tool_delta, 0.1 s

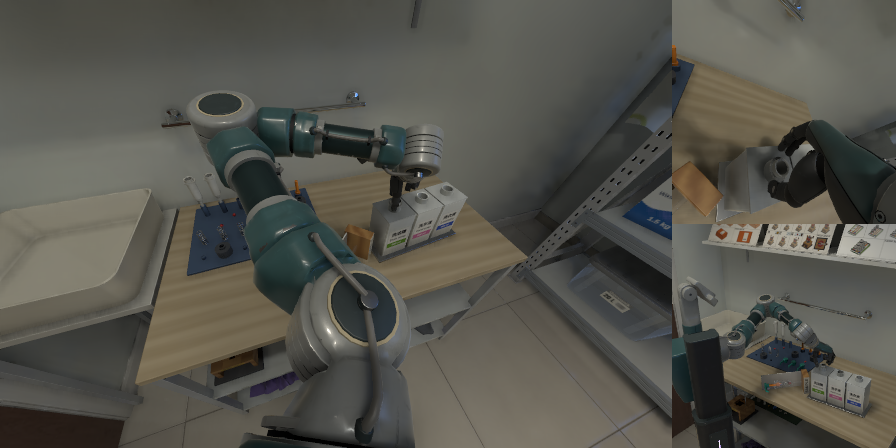R 158 378 471, 2 100 4, 22 -4 97, 44, tips 15 16 124, 23 75 126, 6 75 125, -10 42 59, -22 41 54. Base. Head -84 45. Camera 566, 0 71 70, 100 0 0

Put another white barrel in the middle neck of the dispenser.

R500500499500500501506t500498500i500503500m500503500r500499504l501499503 B500500500
